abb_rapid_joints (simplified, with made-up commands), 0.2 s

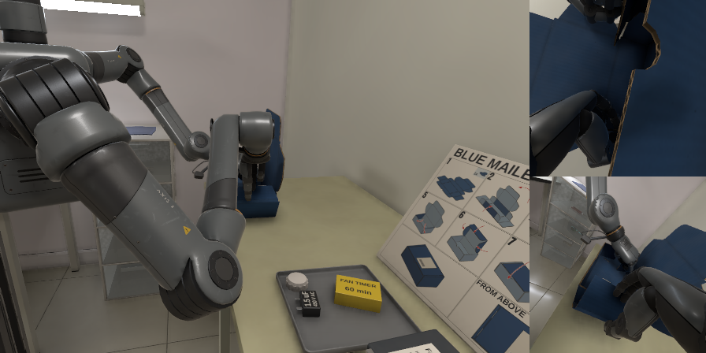R joints 24 31 -33 127 45 -80 3, 479 -15 94, 3 6 -100, 52 85 7, 44, tips 17 16 123, 26 77 125, 6 77 124, -13 40 67. L joints 84 71 -124 108 -36 -34 102, 604 174 38, 62 18 -77, -58 76 -29, 0, tips 10 -36 107, 24 -47 107, 6 -45 64, -14 -43 57. Torso joints 622. Base. Camera 74 -711 407, 52 79 -32, 84 -53 4
T_ROB_R: MoveAbsJ [23.6,31.4,-33.4,127.4,45.0,-79.5,2.7], v10, fine, tool0;
T_ROB_R: g_MoveTo 43.9;
T_ROB_R: Set_thumb [16.6,16.4,123.5];
T_ROB_R: Set_index [26.3,77.0,124.6];
T_ROB_R: Set_middle [5.6,76.5,124.5];
T_ROB_R: Set_ring [-13.1,40.0,67.3];
T_ROB_L: MoveAbsJ [84.2,70.7,-124.1,108.2,-36.2,-34.4,101.9], v10, fine, tool0;
T_ROB_L: g_MoveTo 0.0;
T_ROB_L: Set_thumb [10.4,-36.3,106.7];
T_ROB_L: Set_index [24.0,-47.0,107.0];
T_ROB_L: Set_middle [5.6,-44.9,63.8];
T_ROB_L: Set_ring [-13.6,-43.1,56.7];
Set_torso [622.0];
Set_base [0.0,0.0,0.0];

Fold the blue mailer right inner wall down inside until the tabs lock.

T_ROB_R: MoveAbsJ [22.7,31.4,-34.1,125.9,44.5,-77.9,1.5], v50, fine, tool0;
T_ROB_R: g_MoveTo 44.0;
T_ROB_R: Set_thumb [16.8,16.4,123.4];
T_ROB_R: Set_index [26.6,76.9,124.7];
T_ROB_R: Set_middle [5.6,76.0,124.8];
T_ROB_R: Set_ring [-13.1,40.3,67.6];
T_ROB_L: MoveAbsJ [83.9,69.9,-124.0,107.1,-36.1,-34.0,102.1], v30, fine, tool0;
T_ROB_L: Set_thumb [20.5,-55.4,96.8];
T_ROB_L: Set_index [23.0,-29.4,90.1];
T_ROB_L: Set_middle [5.6,-45.0,63.8];
T_ROB_L: Set_ring [-13.5,-43.2,56.7];
Set_base [-0.1,0.0,0.0];
